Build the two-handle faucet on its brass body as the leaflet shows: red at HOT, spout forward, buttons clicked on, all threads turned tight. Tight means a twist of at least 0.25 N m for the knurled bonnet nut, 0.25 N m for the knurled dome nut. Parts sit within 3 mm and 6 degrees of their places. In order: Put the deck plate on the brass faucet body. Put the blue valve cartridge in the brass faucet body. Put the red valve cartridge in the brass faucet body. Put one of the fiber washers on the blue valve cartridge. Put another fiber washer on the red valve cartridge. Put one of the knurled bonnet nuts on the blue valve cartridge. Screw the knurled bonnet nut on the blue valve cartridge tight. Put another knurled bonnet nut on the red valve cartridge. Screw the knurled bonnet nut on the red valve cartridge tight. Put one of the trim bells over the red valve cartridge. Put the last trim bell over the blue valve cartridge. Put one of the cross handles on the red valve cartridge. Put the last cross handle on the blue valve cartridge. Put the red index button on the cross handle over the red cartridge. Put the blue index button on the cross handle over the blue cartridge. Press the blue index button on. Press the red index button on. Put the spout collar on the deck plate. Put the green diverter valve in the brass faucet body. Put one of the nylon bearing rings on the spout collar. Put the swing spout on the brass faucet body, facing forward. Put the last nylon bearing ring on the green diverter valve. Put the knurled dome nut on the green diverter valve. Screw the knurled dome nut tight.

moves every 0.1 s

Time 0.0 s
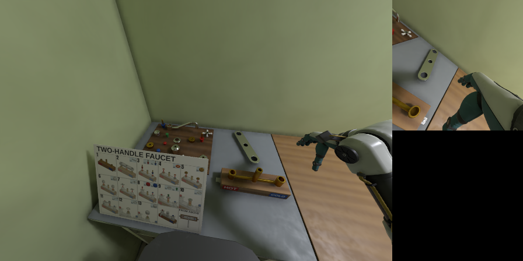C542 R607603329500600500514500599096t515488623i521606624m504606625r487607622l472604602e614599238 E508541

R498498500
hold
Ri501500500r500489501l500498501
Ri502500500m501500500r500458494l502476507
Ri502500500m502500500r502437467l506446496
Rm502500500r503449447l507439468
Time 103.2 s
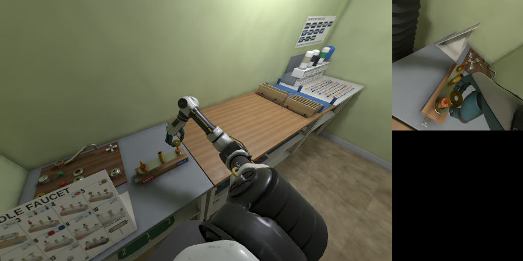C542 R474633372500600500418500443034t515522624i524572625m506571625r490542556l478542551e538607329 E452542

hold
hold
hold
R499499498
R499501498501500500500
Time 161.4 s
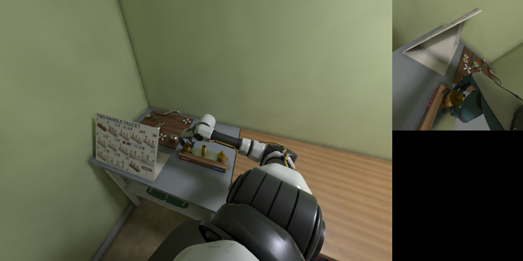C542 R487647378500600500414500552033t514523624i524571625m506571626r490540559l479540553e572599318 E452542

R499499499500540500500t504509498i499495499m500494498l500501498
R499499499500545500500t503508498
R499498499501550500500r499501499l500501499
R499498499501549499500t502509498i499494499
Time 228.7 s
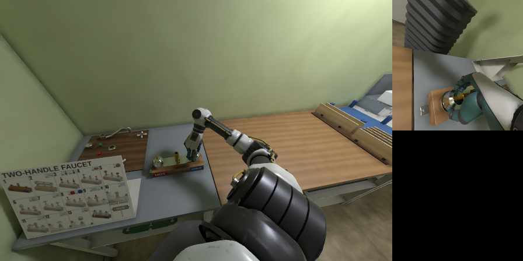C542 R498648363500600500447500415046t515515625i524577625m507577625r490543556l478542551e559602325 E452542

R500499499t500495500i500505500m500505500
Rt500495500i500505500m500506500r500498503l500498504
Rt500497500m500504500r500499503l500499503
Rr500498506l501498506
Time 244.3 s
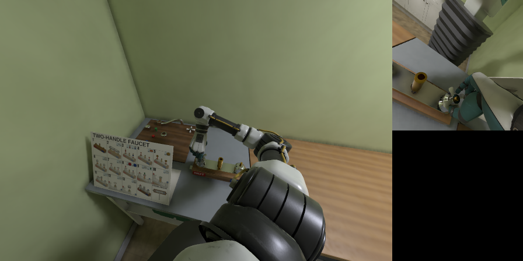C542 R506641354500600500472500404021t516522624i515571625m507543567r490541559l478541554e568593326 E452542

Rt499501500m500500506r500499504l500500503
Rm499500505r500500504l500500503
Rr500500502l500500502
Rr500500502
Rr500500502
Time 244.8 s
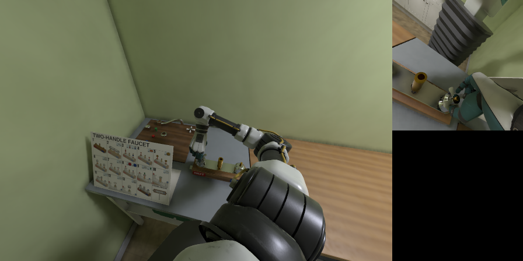C542 R506641354500600500472500404020t515522624i515572625m506543573r490541564l478540558e568593326 E452542

R499497499500501500500l501500501
R499489500r500499501
R499481502500501500500t500498500i500501500
R499476509500506500500l500499501
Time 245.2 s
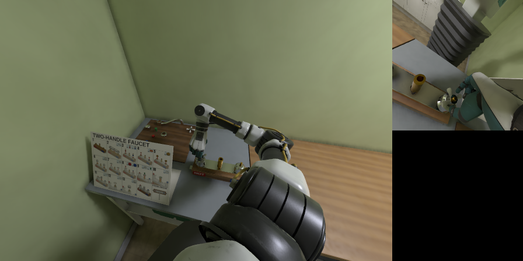C542 R506637355500600500471500404020t515522624i515572625m506543573r490540566l479540559e568589328 E452542

R499477517500512500500
R499488529500518500500
R498502537500522500500
R498517541500525500500
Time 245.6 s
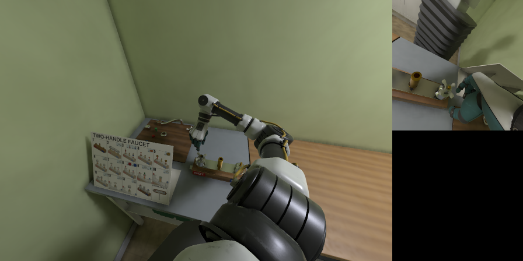C542 R506632367500600500448500415022t515521624i515573625m506543574r490540566l479539560e566587330 E452542

R498529540501524500500
R498535532501520500500
R498536523501514500500
R499529512501508500500
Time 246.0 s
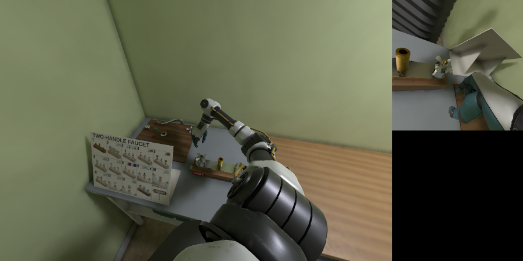C542 R505647381500600499425499434022t515521624i515573625m506543574r490540566l479539560e557597329 E452542

R499520504
R500509499
R500502498
hold
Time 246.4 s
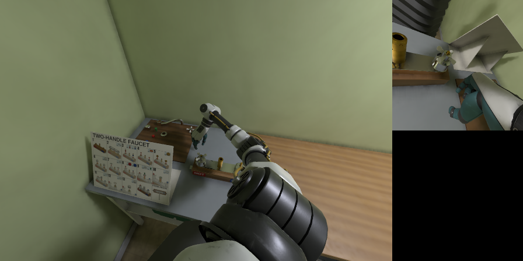C542 R505653383500600500423500436022t515521624i515573625m506543574r490540566l479539560e554600329 E452542

hold
B501500501
B506500511
B515499528
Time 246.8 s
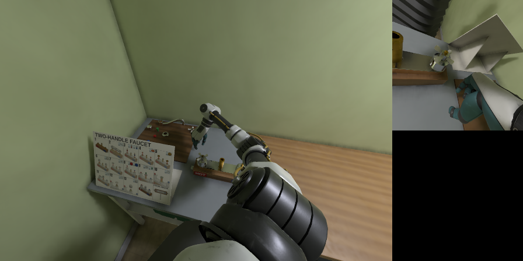C542 R505652383499600500423500436022t515521624i515573625m506543574r490540566l479539560e554600329 E452542

B523498543
B526498548
B522499541
B515499526
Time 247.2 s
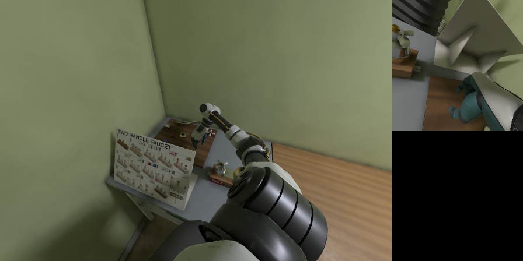C543 R506653382500600499423500436022t515521624i515573625m506543574r490540566l479539560e556600325 E452542

hold
R506495493501501500500
hold
hold
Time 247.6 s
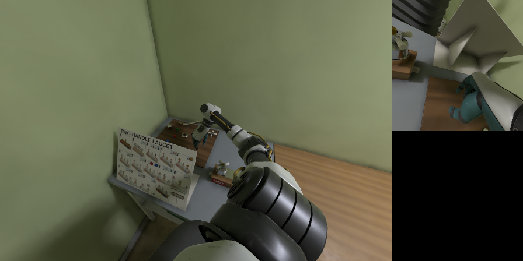C542 R506652383500600501423501436022t515521624i515573625m506543574r490540566l479539560e554600330 E452542

hold
hold
hold
hold
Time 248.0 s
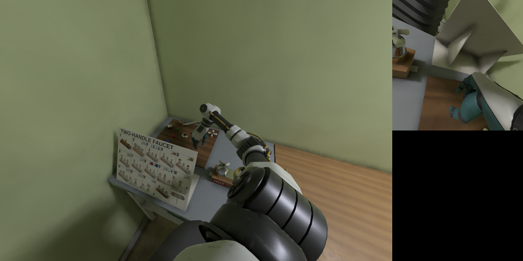C542 R505653382500600500423500437022t515521624i515573625m506543574r490540566l479539560e554600328 E452542

hold
R503493502500505500500
R506488508500512500500
R510489516500520500500
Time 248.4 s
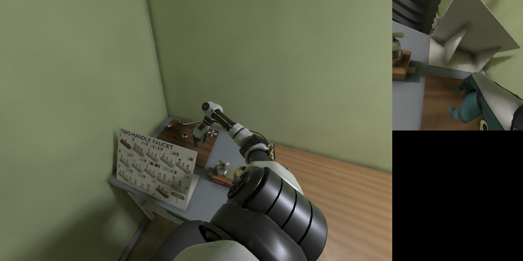C542 R507650386501600500416500446022t515521624i515573625m506543574r490540566l479539560e556598329 E452542

R513492522500526500500
R515494525501530500500
R515495525501531501500
R515497525500532501500
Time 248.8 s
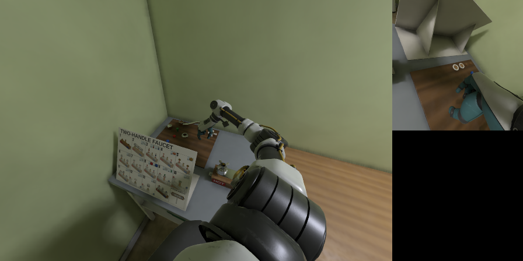C542 R513648395500600500401500483022t515521624i515573625m506543574r490540566l479539560e565591329 E452542

R515498526500532500500
R515499526501532500500
R516500526501532500500
R516501525501532500500
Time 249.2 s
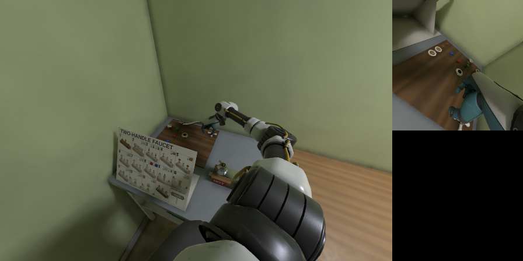C542 R520649408500600499405500532022t515521624i515573625m506543574r490540566l479539560e570586328 E452542

R515502525501532500500
R514503526501531500500
R514504525500531499500
R513506523500530499500
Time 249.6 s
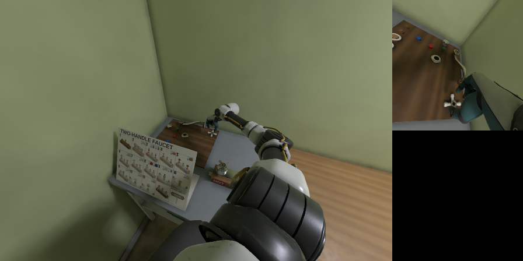C542 R527651421499600500435500576022t515521624i515573625m506543574r490540566l479539560e568590327 E452542

R512509520501526499500
R507513513501517499500
R503514506500509500500
R500508501
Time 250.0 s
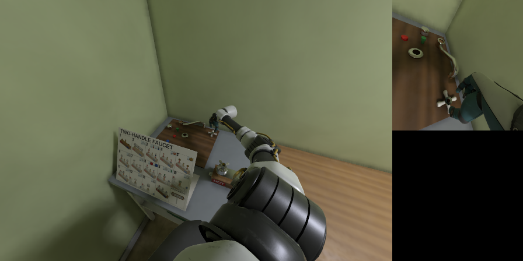C542 R531656426499600500453500588022t515521624i515573625m506543574r490540566l479539560e561597327 E452542

R499502498
hold
R500498498
hold
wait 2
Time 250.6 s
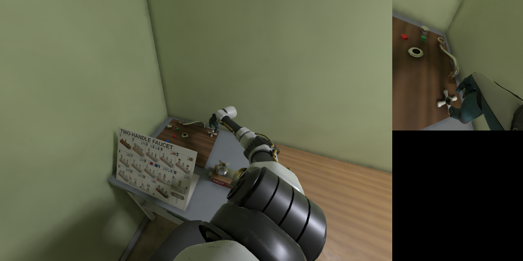C542 R530657426499600500453500588022t515521624i515573625m506543574r490540566l479539560e560598327 E452542

R499505499500501499500
R498513499
R498517499500501500500
R499515499
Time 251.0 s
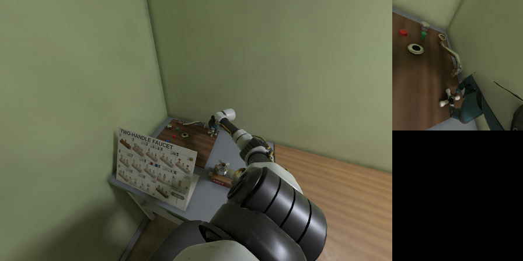C542 R530662427500600500454500589022t515521624i515573625m506543574r490540566l479539560e556601327 E452542

R499512498
R500509498t500506500i499494500
R499504498t500502500i500498500
Rt500507499i500494499m500500499r500501499l500500499
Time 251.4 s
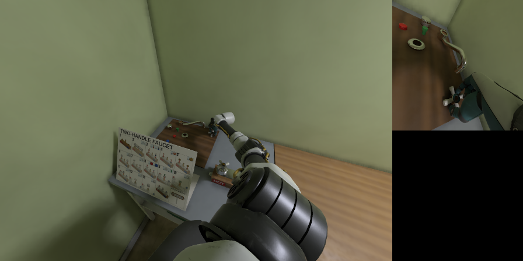C542 R530667427500600500454500589017t515524624i515570626m506543574r490540566l479539560e553603327 E452542

Rt500504500i500494500m500500501r500501500l501500500
Ri500496500
Ri500496500r500500501
Rt500503500i500497500
Rt500504500
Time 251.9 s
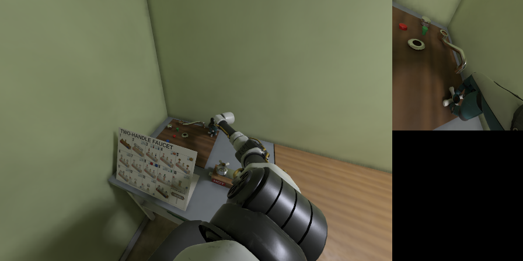C542 R530667427500600500454500589011t515528624i515565626m506543574r490540566l479539560e553603327 E452542

Rt500504499i500496499m500501499r500500499l500500499
R500498498t501508498i501491497m500500497r500500497l500500498
R500497498t501511497i502487496l500500497
R498489497500499500500m500500497r500500497
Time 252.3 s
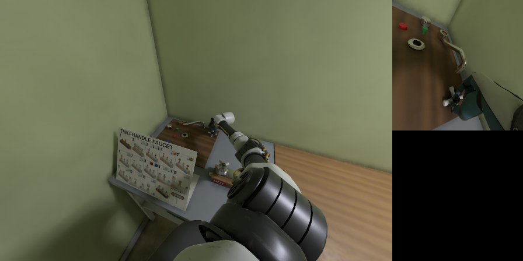C542 R530667426500600500454500589009t515529624i516563625m506543572r490540563l479539557e553603327 E452542

R495479494501497500500t501512497i502488497m500500497r500500497l501500497
R487471484501490500500m500500497
R477468472500482500500t501509498i501492498m500500497r500500497l501501498
R469468464499476500500t500507498i500494498m500500497r500500497l500500498
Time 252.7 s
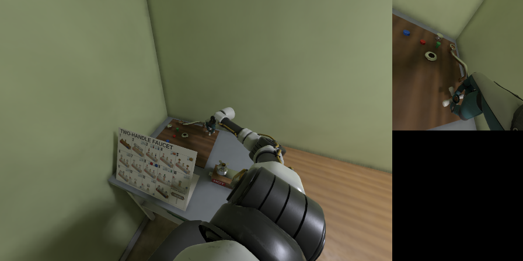C542 R523655419500600501438500578009t515529624i516563625m506543568r491540560l480539555e564597325 E452542

R464470459499472500500t501509498i501492498m500500497l500500498
R462472458500471500500t501510497i501491497m500500497r499501497l500500498
R462474458499471500500t501511497i502489497m500500497
R461476458499470500500t501512497i502488496m500501498l500501499
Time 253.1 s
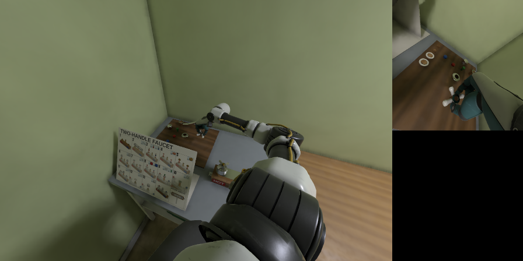C542 R507644401501600501411501545009t515529624i516563625m506544564r490541557l479540552e574584326 E452542

R460476457499470501500m500501498r500501499l500501499
R460477456499469501500m500501499
R461478457499470500500r500501499l500501499
R460480457500470501500
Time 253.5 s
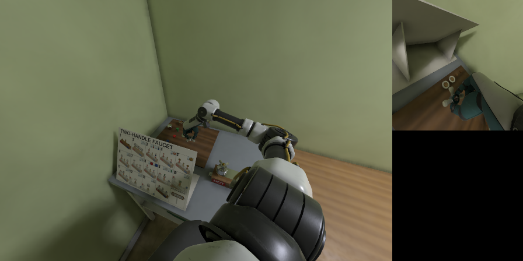C542 R490635382501600500400501501010t515529624i516563625m506545563r490542556l478541551e570587327 E452542

R461481458500470501500
R462484459499471500500
R465488463499474500500
R474494473500480500500
